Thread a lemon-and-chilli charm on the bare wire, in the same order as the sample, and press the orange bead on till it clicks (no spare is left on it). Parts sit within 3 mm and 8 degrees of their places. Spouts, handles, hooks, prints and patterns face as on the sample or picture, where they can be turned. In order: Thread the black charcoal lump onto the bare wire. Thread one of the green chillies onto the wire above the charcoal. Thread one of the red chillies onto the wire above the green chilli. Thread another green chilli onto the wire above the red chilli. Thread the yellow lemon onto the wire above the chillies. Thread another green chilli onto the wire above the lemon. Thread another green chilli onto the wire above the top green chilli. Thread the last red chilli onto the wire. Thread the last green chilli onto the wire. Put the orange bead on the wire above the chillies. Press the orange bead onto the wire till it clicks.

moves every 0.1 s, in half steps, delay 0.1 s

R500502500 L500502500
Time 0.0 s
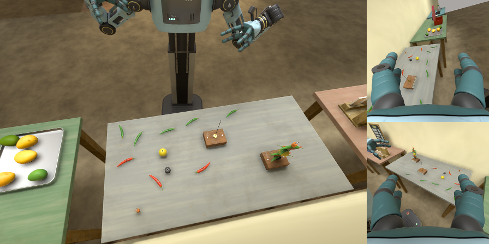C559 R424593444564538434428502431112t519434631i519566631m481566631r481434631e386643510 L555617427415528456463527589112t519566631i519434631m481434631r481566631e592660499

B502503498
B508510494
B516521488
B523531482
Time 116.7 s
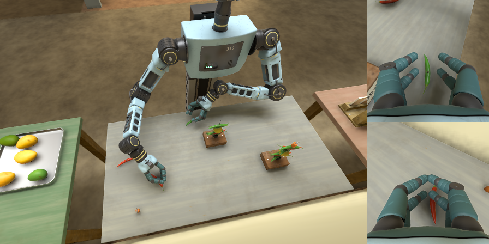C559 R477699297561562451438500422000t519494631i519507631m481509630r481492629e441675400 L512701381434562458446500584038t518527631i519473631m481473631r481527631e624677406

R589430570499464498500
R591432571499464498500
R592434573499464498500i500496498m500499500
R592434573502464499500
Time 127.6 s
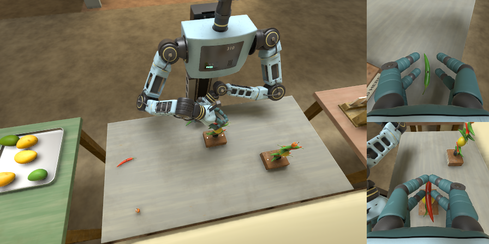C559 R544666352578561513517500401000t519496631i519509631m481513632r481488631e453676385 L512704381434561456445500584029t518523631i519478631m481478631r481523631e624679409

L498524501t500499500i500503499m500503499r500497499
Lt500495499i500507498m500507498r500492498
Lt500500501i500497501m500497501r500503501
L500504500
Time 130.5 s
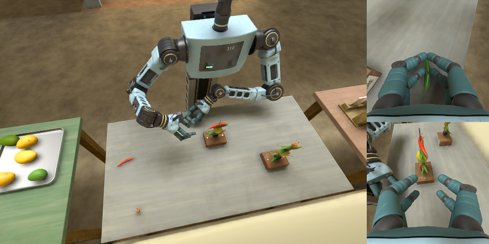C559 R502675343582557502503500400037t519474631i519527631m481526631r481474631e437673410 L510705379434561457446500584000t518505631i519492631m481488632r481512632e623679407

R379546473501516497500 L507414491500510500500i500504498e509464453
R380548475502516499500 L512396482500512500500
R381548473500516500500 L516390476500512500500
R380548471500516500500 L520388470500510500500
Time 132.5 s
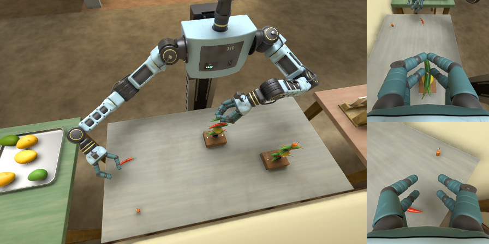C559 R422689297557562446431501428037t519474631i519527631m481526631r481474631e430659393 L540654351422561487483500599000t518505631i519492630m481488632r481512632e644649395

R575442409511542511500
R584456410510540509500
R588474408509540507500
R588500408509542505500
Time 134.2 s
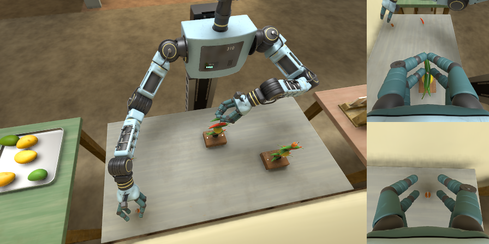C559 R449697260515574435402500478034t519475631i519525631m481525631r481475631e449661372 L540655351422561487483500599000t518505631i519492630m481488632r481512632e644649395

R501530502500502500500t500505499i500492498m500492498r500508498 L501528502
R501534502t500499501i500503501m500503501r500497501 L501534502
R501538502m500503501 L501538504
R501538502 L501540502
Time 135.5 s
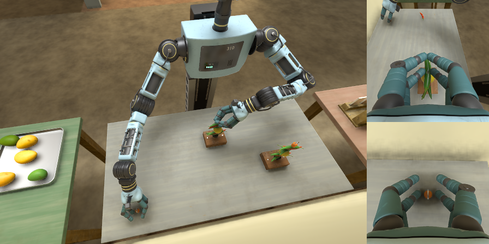C559 R449707260514574435402500479031t519476631i519524631m481521631r481480631e452662372 L540665351422561487483500599000t518505631i519492630m481488632r481512632e644653398

Rm500495499r500506498
Rm500495499r500506498
Rm500496499r500505499
Rm500495499r500505499
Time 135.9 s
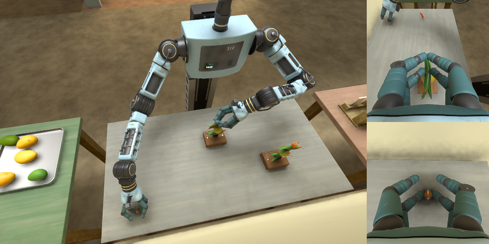C559 R449707260514574435402500479031t519476631i519524631m481516629r481485629e452662372 L540665351422561487483500599000t518505631i519492630m481488632r481512632e644653398

hold
hold
L501504502t500501500i500500499m500504498r500496498
Rr500505498 L501502502t500514502i500488502m500492500r500508500
L501500502t500527501i500474501m500479500r500521500
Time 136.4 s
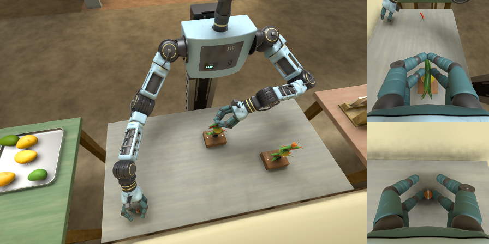C559 R449707260514574435402500479031t519476631i519524631m481515630r481486630e452662372 L540665351422561487483500599002t518508631i519490630m481486632r481513631e644653398

L503496501t500530500i500471501m500475500r500525500
L513488506i500479499m500481499
L529480508
L557472514
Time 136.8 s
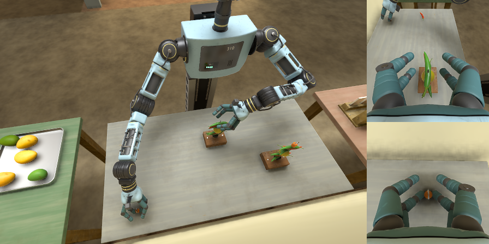C559 R449707260514574435402500479031t519476631i519524631m481515630r481486629e452663372 L543663351422561487483500599059t518538631i519463631m481463631r481537632e646652399

L580474517498498501500i500499500
L599498520499496503500
L602530523
L586570521500498500500
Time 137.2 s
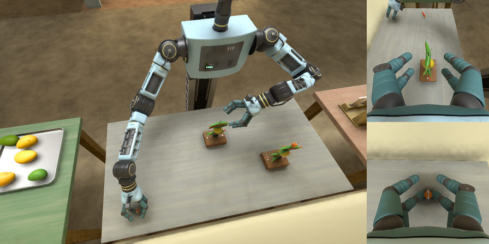C559 R449707260514574435402500479031t519476631i519524631m481515630r481486629e452662372 L557662354422560485481500598060t518538631i519462631m481462631r481538631e655650411

L567596516500500496500e530498570
L550606512501504493500
L545600510503506492500
L539576510
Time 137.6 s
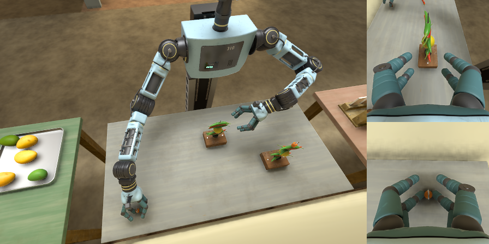C559 R449707260514574435402500479031t519476631i519524631m481515630r481486629e452662372 L568678356423562486483500598060t518538631i519462631m481462631r481538631e659650422

L533552508500502496500
L520526507
hold
hold
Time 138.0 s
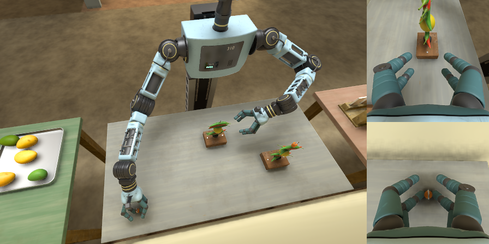C559 R449707260514574435402500479031t519476631i519524631m481515630r481486629e452662372 L572685357424564487483500599060t518538631i519462631m481462631r481538631e660650425

hold
R507486508500494500500
R516472517500488500500
R535454538500478500500e463506532
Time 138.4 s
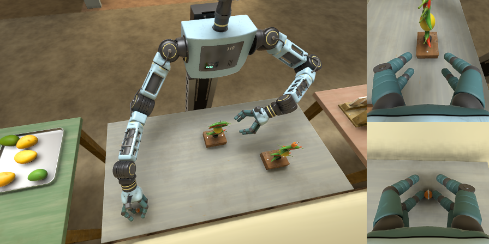C559 R450705261516574435403500476031t519476631i519524631m481515630r481486629e450663373 L572685357424564487483500599060t518538631i519462631m481462631r481538631e660650425

R555446556500470500500
R572442572500464500500
R582442579500462500500
R586444584502460499500
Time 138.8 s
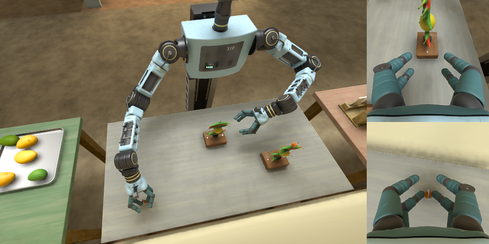C559 R463694273529574439410499456032t519476631i519524631m481515630r481486629e443664381 L572685357424564487483500599060t518538631i519462631m481462631r481538631e660650425

R586446584501460497500
R586448586501460497500
R586450586501460497500
R587450588502460499500
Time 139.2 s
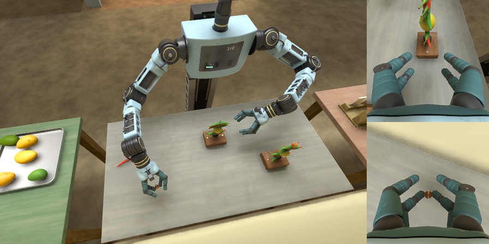C559 R477686286540574447421499439032t519476631i519524631m481515630r481486629e438665387 L572685357424564487483500599060t518538631i519462631m481462631r481538631e660650425

R587452588502458499500
R587452588502458499500
R589454587501458497500
R588454585501460497500
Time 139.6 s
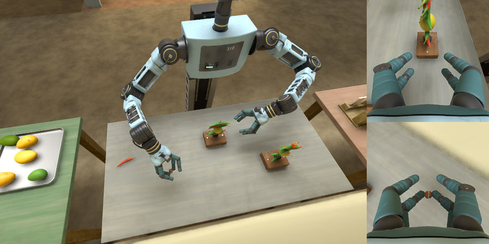C559 R494677303553574459440499420032t519476631i519524631m481515630r481486629e436664390 L572685357424564487483500599060t518538631i519462631m481462631r481538631e660650425

R589454587501460497500
R589452587502458499500
R589452587500458500500
R589454587500458500500
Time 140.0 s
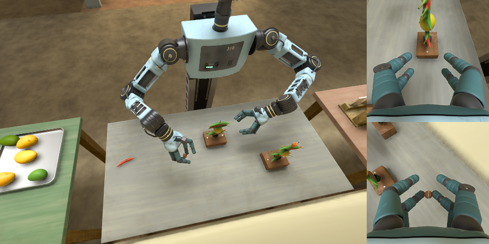C559 R510668317561575473460499408032t519476631i519524631m481515630r481486629e437663388 L572685357424564487483500599060t518538631i519462631m481462631r481538631e660650425

R589454587501458497500
R589454587501456497500
R589454587501456497500
R589456587500456500500
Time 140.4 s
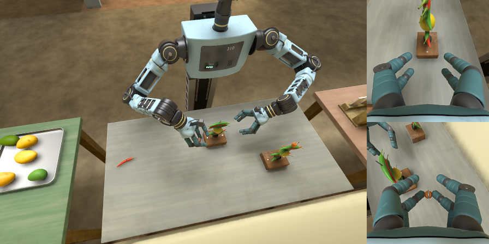C559 R525660332566575489484499401032t519476631i519524631m481515630r481486629e441663381 L572685357424564487483500599060t518538631i519462631m481462631r481538631e660650425

R589460587502456499500
R586464586502456499500
R582470579501460497500
R566482566499468498500
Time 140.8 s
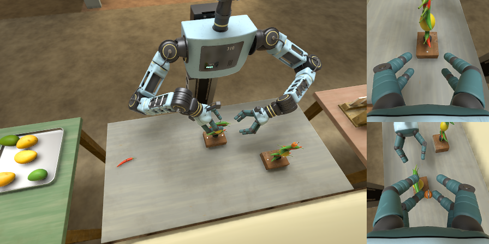C559 R538655345566575504506500400032t519476631i519524631m481515630r481486629e451663372 L572685357424564487483500599060t518538631i519462631m481462631r481538631e660650425

R548494550499478498500
R527500530
R512500514502494499500
R502500506
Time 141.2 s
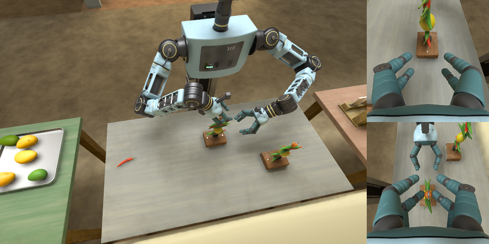C559 R545654351566574510516500401032t519476631i519524631m481515630r481486629e456663370 L572685357424564487483500599060t518538631i519462631m481462631r481538631e660650425

hold
hold
R501508504
R501516504500502500500
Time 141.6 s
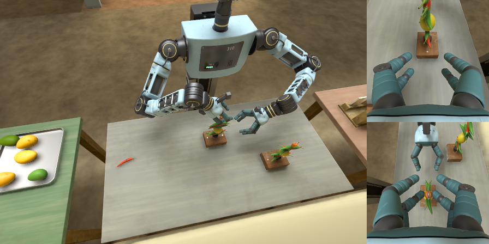C559 R545654352566574511517500401032t519476631i519524631m481515630r481486629e456663369 L572685357424564487483500599060t518538631i519462631m481462631r481538631e660650425

R501522504500504500500
R501522502
R499522503500504500500
R499520503500504500500
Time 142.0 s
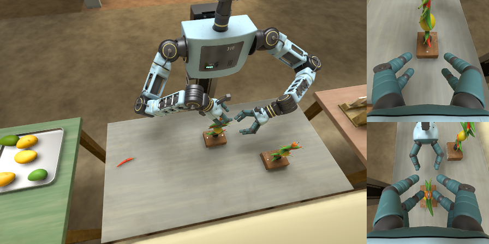C559 R545658352566574510515501401032t519476631i519524631m481515630r481486629e455665371 L572685357424564487483500599060t518538631i519462631m481462631r481538631e660650425

R499514503
R499508503
hold
hold
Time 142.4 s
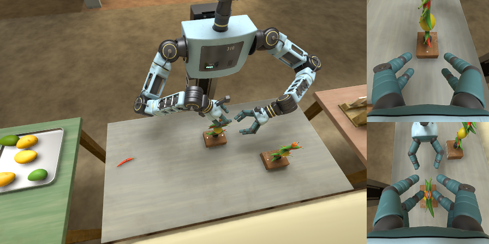C559 R545659352566574509513501401032t519476631i519524631m481515630r481486629e454666372 L572685357424564487483500599060t518538631i519462631m481462631r481538631e660650425

hold
Rm500498499r500502499
R499500503m500499500r500499500
R499498503t500498500i500502500m500502500r500498500
R499496503t500496500i500504500m500504500r500496500
R498490501498498501500t500497500i500502500
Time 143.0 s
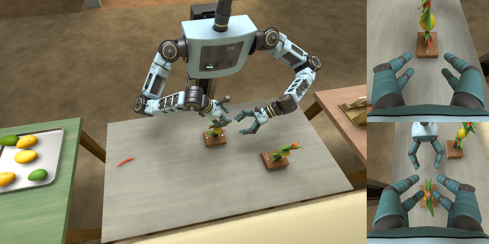C559 R545659352566574509513501401035t519474631i519525631m481517630r481484630e454665372 L572685357424564487483500599060t518538631i519462631m481462631r481538631e660650425

R496484501498496501500t500499500m500507500r500493500
R496482500m500507501r500493501
R496482500499496498500r500493501
R496488501r500495501
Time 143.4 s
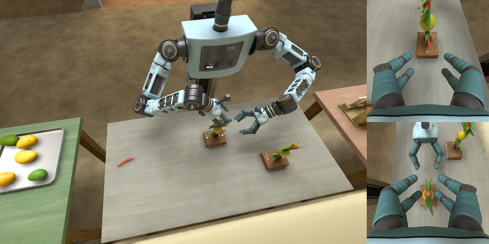C559 R545656351566575510515500401037t519473631i519527631m481524631r481477630e455664371 L572685357424564487483500599060t518538631i519462631m481462631r481538631e660650425

hold
R499500503500498500500m500501500
Rm500501500
hold
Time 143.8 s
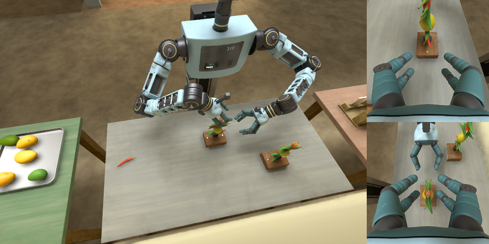C559 R544655352566574511517500401037t519473631i519527631m481525631r481474631e455664370 L572685357424564487483500599060t518538631i519462631m481462631r481538631e660650425

Rm500491500r500507500
Rr500508501
Rm500491501r500509501
Rm500490500r500509500
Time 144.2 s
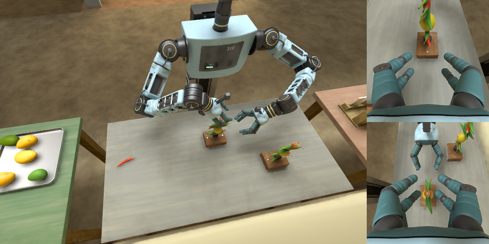C559 R544655351566574511517500401037t519473631i519527631m481519631r481480631e455664370 L572685357424564487483500599060t518538631i519462631m481462631r481538631e660650425

Rm500490499r500511499
Rm500489498r500511498
Rm500492498r500509498
hold
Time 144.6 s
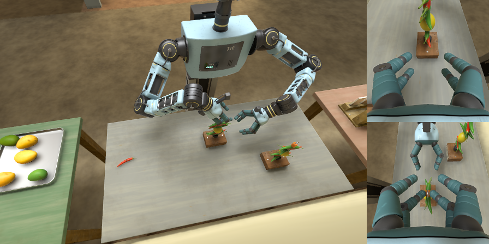C559 R544655351566574511517500401037t519473631i519527631m481508630r481491630e455664370 L572685357424564487483500599060t518538631i519462631m481462631r481538631e660650425

hold
Rm500497499r500503499
Rm500496498r500505498
Rm500494497r500507497
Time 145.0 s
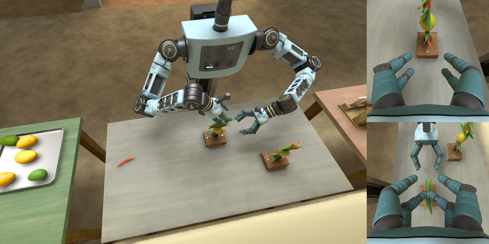C559 R544655351566574511517500401037t519473631i519527631m481506630r481494630e455664370 L572685357424564487483500599060t518538631i519462631m481462631r481538631e660650425

Rm500493496r500508496
Rm500492496r500509496
Rm500491495r500510495
R499506503
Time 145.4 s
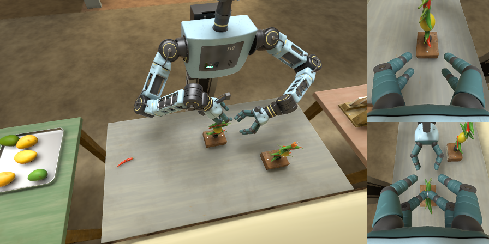C559 R544655352566574511517500401037t519473631i519527631m481506629r481494630e455664370 L572685357424564487483500599060t518538631i519462631m481462631r481538631e660650425

R499508503
R498512501
R498514501m500498500r500501500
R498516501m500496500r500502499
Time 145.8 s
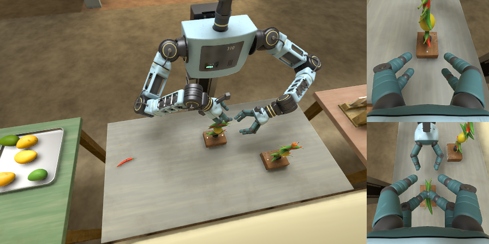C559 R545655352566574511517499401037t519473631i519527631m481506629r481494629e455664371 L572685357424564487483500599060t518538631i519462631m481462631r481538631e660650425

R496518501m500495499r500503499
R498522501m500493499r500504499
R498524501m500491498r500506498
Rm500490497r500507498
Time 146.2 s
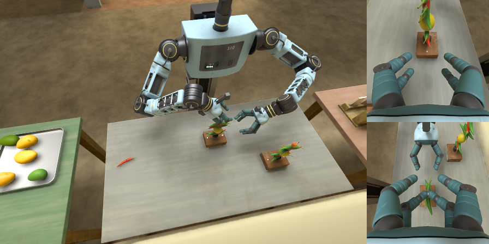C559 R545655352567574510517499401037t519473631i519527631m481506630r481494629e455664371 L572685357424564487483500599060t518538631i519462631m481462631r481538631e660650425

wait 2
R498520501
R498514501
R498508501
R498502501
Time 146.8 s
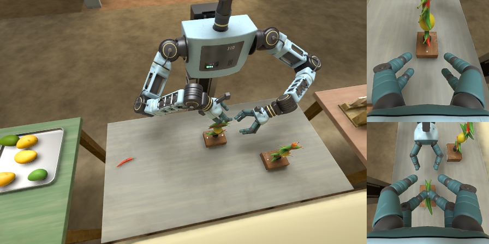C559 R545655352566574510517499401037t519473631i519527631m481506630r481494630e455664370 L572685357424564487483500599060t518538631i519462631m481462631r481538631e660650425

R498500501m500498498r500502499
Rm500497497r500504497
R497498503m500498497r500505496
R497496503m500497497r500506496
Rm500496496r500507495
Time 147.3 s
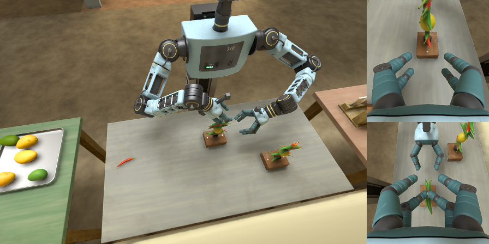C559 R545655352566574511517500401037t519473631i519527631m481507629r481494629e455664370 L572685357424564487483500599060t518538631i519462631m481462631r481538631e660650425

Rm500493496r500508496
L499502503
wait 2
R496500501m500499500r500501500
Rm500500499r500500499
R496502501t500498500i500502500m500502500r500498500
R498504501t500495500i500505500m500504500r500496500
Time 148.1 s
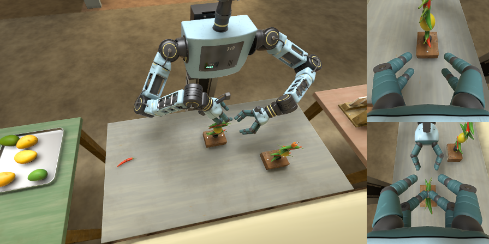C559 R544655352566574511517500401037t519473631i519527631m481508629r481492629e455664370 L572685357424564487483500599060t518538631i519462631m481462631r481538631e660650425

Rt500489500i500511500m500518501r500483501
R496502501t500481500i500520500m500533502r500464501
R489492500t500487500i500514500r500469501
R477480496t500494499i500507499
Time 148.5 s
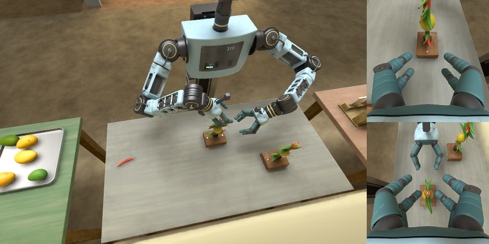C559 R544655351566574511517500401069t519456632i519542631m481534631r481466631e455663370 L572685357424564487483500599060t518538631i519462631m481462631r481538631e660650425

R456466483i500501500m500509500
R442458468t500501500
R434470443500502500500m500502500
R434486423
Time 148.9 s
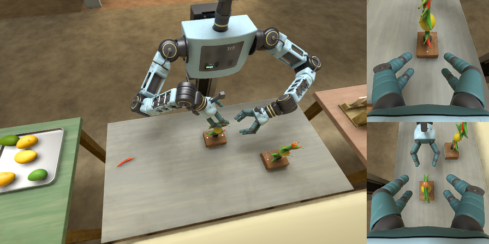C559 R534648344566574511516500401070t519457631i519543631m481542631r481458631e451660370 L572685357424564487483500599060t518538631i519462631m481462631r481538631e660650425

R440500416
R449504421
R460502439e483472494
R470500458e483472494
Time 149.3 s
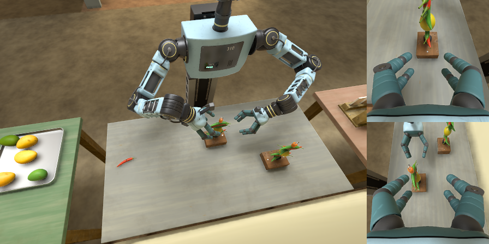C559 R526648332567574511516500401070t519457631i519543631m481542631r481458631e449657369 L572685357424564487483500599060t518538631i519462631m481462631r481538631e660650425

R481498480
hold
hold
hold
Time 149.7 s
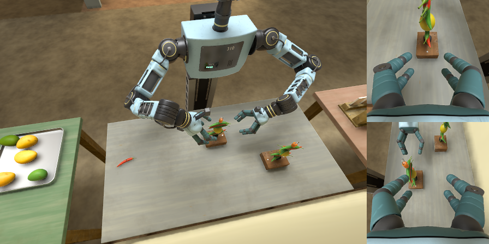C559 R523648329566574511516500401070t519457631i519543631m481542631r481458631e447654369 L572685357424564487483500599060t518538631i519462631m481462631r481538631e660650425

hold
hold
hold
hold
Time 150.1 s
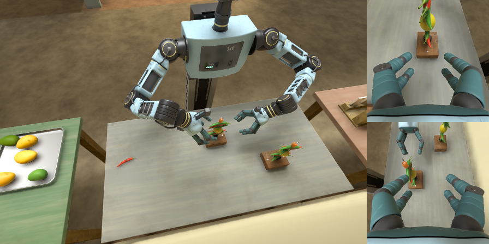C559 R523648329566574511516500401070t519457631i519543631m481542631r481458631e447654369 L572685357424564487483500599060t518538631i519462631m481462631r481538631e660650425

hold
hold
hold
hold
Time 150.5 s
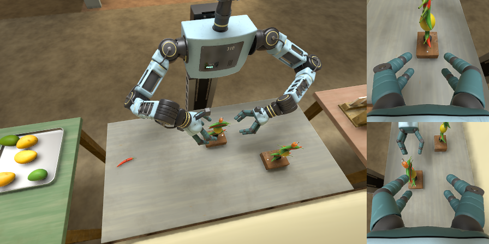C559 R523648329566574511516500401070t519457631i519543631m481542631r481458631e447654369 L572685357424564487483500599060t518538631i519462631m481462631r481538631e660650425

done
